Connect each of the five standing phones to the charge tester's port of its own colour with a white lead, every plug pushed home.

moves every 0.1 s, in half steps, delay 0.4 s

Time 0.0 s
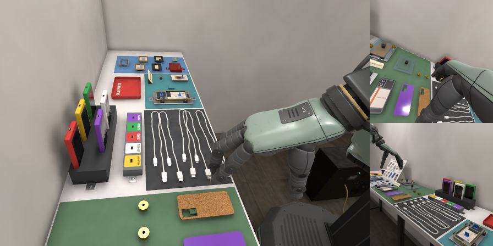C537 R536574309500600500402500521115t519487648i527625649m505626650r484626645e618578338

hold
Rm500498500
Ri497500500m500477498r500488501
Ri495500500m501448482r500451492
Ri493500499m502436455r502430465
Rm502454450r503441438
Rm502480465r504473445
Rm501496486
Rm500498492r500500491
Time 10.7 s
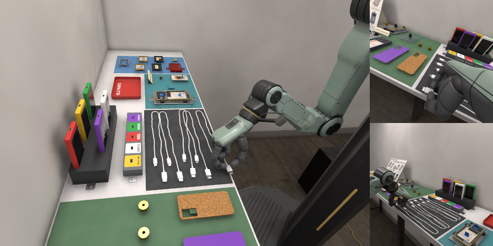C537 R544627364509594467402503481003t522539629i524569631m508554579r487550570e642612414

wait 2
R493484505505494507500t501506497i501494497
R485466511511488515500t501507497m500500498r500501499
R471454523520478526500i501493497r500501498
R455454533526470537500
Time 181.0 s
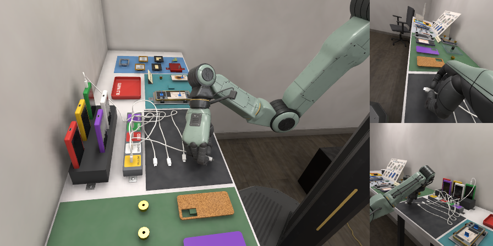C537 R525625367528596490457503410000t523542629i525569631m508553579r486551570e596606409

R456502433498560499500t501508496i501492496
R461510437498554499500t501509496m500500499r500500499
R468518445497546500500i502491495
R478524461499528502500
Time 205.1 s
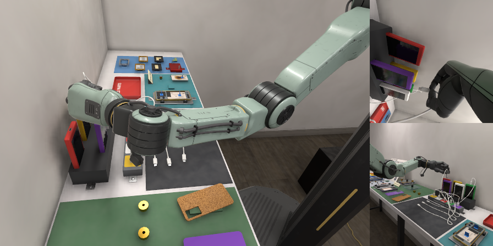C537 R446578375484526595402486487000t521547629i525562630m508554576r486552567e559569369

hold
hold
hold
R503504500499496507500
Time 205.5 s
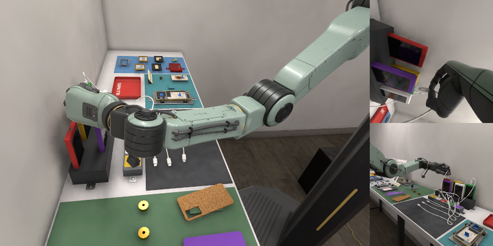C537 R445580375483526595402485486000t521546629i527562631m508554576r486552567e559569369

R503508500496494515500
R503508500494494516500t502508496i501493496
R503504500496494515500t502507497i501494496
R503506500498496509500
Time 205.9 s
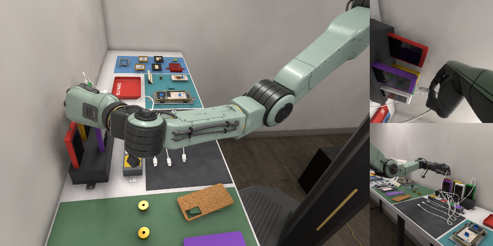C537 R445580375482526595402485486000t520546629i525562631m508554576r486552567e560571370

hold
R500502500
hold
hold
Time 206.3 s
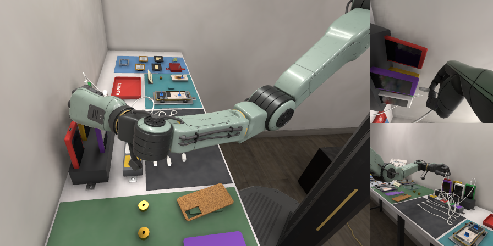C537 R445582375475526593405474482000t520546629i525562631m508554576r486552567e564576372

hold
R503500500
R503502500
R503504500
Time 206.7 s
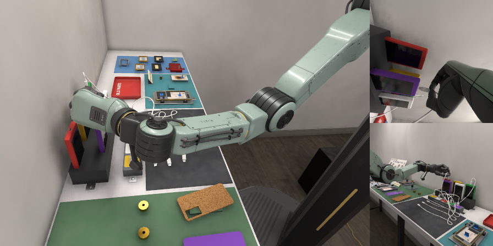C537 R445582375475526593405473482000t520546629i525562631m508554576r486552567e564576372

R500504500
R500504500
Rt503507497
R500504500
R500504500t503508496i502492496
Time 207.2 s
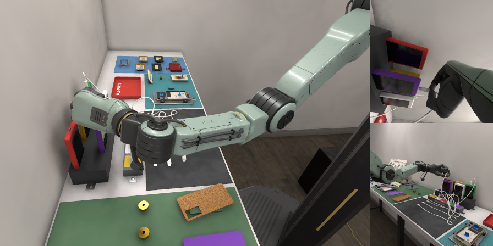C537 R446583375475526593405473482000t520546629i525562631m508554576r486552567e564576372

Rt503510495i502491495
Rt503511495i502490494
Rt503512494i501489493
Rt503513493i501488492
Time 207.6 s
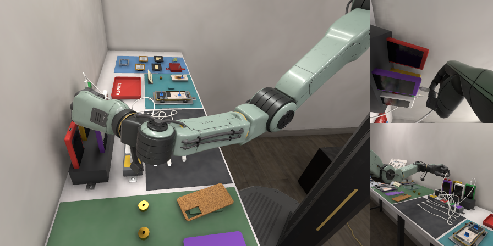C537 R446583375475526593405473482000t520546629i526562631m508554576r486552567e564576372

Rt503514492i501487491
hold
hold
Ri503487492
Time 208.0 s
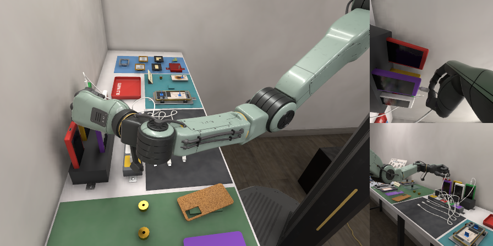C537 R446583375475526593405473482000t521547629i526562631m508554576r486552567e564576372

hold
hold
hold
hold
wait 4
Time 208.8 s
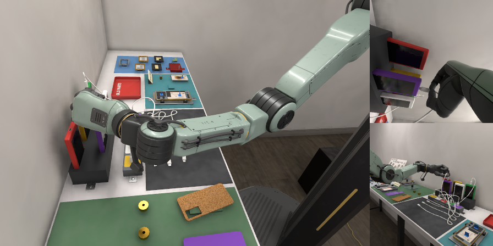C537 R446583375475526593405473482000t520547629i525562631m508554576r486552567e564576372

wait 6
R499504502
R496506502
R496508502
hold
R499508502
hold
hold
R497510500
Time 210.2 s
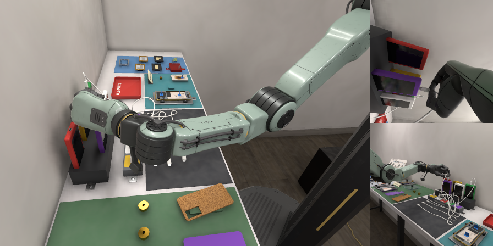C537 R445583375475526593405473482000t520547629i525562631m508554576r486552567e563575371

R496512502
R496512502
hold
R497512500
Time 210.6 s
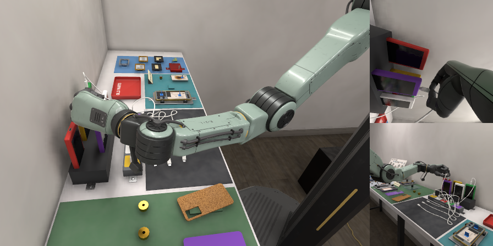C537 R445583375475526593405473482000t520547629i525562631m508554576r486552567e563575371

R498514499
R497514500
R499514502
hold
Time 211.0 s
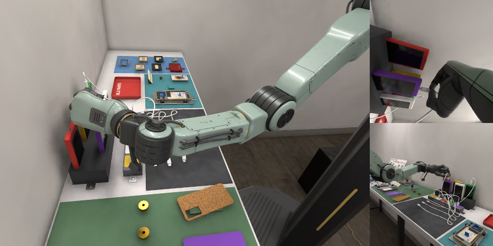C537 R445583375475526593405473482000t520547629i525562631m508554576r486552567e563575371

R498514499
hold
R497514500
hold
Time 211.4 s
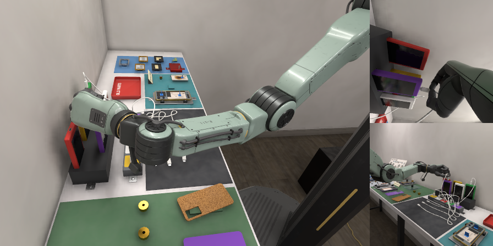C537 R445583375475526593405473482000t520547629i525562631m508554576r486552567e563575371

hold
hold
hold
R497516500
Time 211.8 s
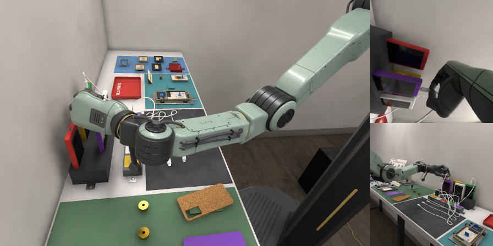C537 R445584375475526593405473482000t520547629i525562631m508554576r486552567e563575371

R496518502
R497520500
hold
R497520497
R497522500
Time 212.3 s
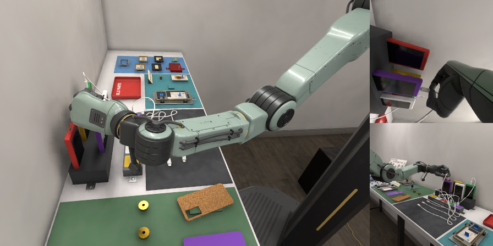C537 R445584375475526593405473482000t520547629i525562631m508554576r486552567e563575371

R496522502
R496522502
R497518500
hold
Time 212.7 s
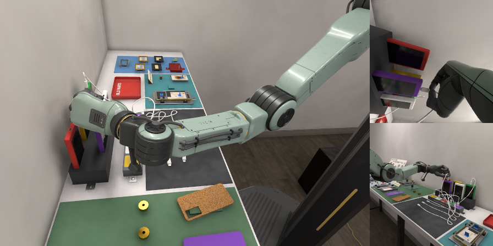C537 R445584375475526593406472482000t520547629i525562631m508554576r486552567e563575371

R499518502
hold
hold
hold
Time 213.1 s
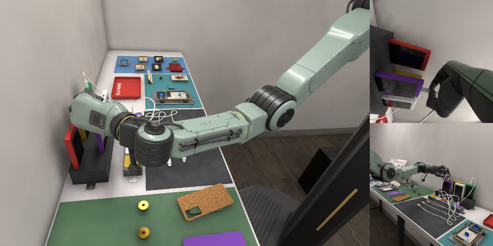C537 R445585375475526593405473482000t520547629i525562631m508554576r486552567e563575371

R497512500t503511494i502489493m500500501r500500501
R497506500t503503497i501499497m500501504r500498505
R499504502t502494500i499509499m500498509r500497508
Rt501490500i497513500m500499508r500499506
Rt502489502i497513501m499500507r500499507
Rt503491502i498506501m499500506r500499506
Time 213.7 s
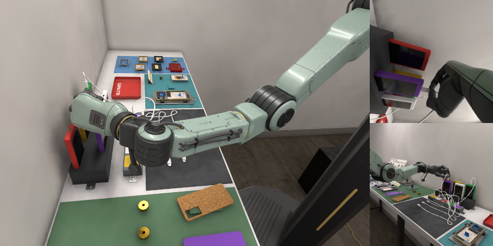C537 R445584375475526593405473482000t521547629i527563631m508554577r487551569e563575371

R500504497t504493501
R501504493i500499500m500500502
R504502485t505496501m500500501
R506496477t502500501
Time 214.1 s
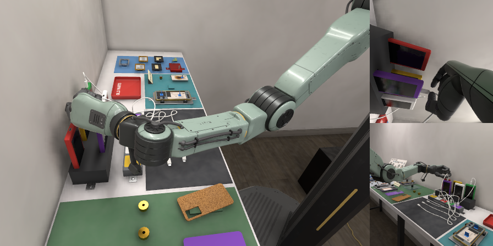C537 R445584375475526593405473482007t520538628i523576631m508553587r487548578e563575371

R514486465t499503500
R525482453497500500500
R546478447488500498500
R565478450481500495500t499502500
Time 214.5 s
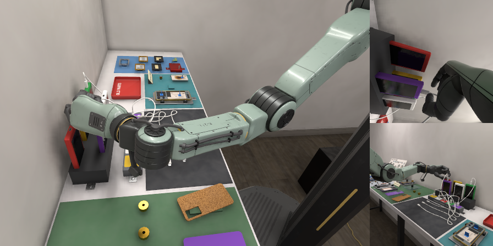C537 R445584372475526593405473482011t524533629i523576631m508552589r487548580e563574370

R570484462474498491500
R568492481465498489500t500501500
R562496494459500490500
R561500498455500489500
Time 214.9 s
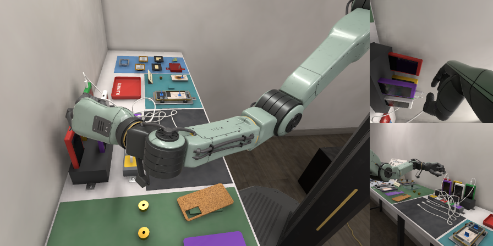C537 R455580361475534591405473484008t522536629i523576631m508552589r487548580e568576365

R563506505450500488500
R565512512447498485500
R567516519445498486500
R567522526441498483500
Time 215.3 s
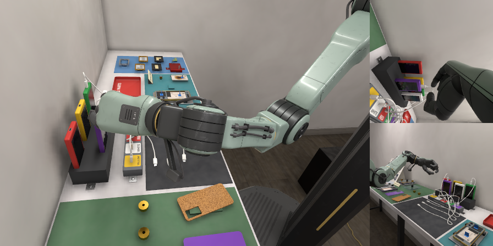C537 R469580357477561576403477489007t522537629i523576631m508552589r487548580e575583368

R566530531440498482500
R563534534439498483500
R560542537441498483500
R557548541443498484500
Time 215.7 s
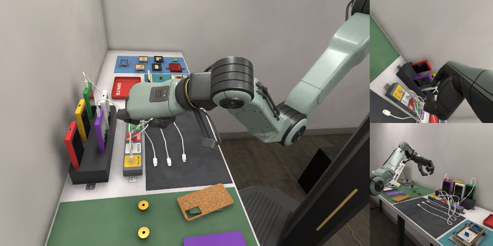C537 R484585359483588543402484495007t522537629i523576631m508552589r487548580e579591377

R553556543443498484500
R549572548444498483500
R546588551449498484500
R534596546462500490500
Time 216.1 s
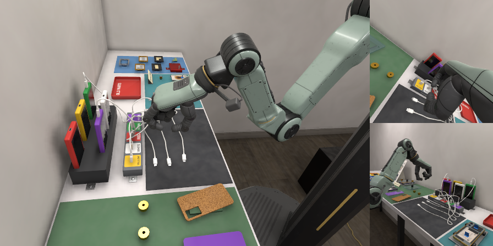C537 R498595364493600501400493497007t522537629i523576631m508552589r487548580e587601393

R522598539480500496500
R510584526493500499500
R501560514
R498532506
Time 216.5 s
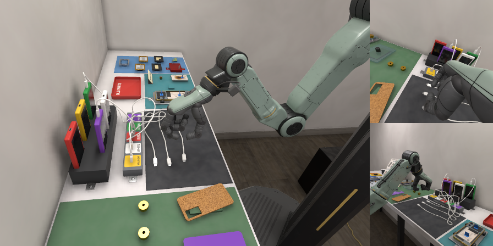C537 R508613373503594465400502496007t522537629i523576631m508552589r487548580e605609408

hold
hold
hold
hold
